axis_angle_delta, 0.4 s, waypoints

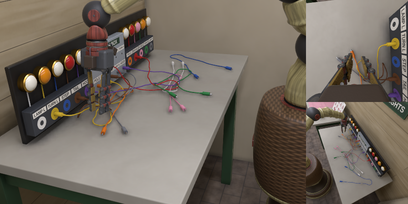R 658 339 888, 2 16 -99, 100 -6 1, 30. Base. Camera 127 1161 1331, 35 -84 -42, -93 -37 -4

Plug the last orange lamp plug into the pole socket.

position: -1.9 1.9 -0.7; rotation: -0.06 -0.01 1.00 18.9
base: 0.0 0.0 0.0
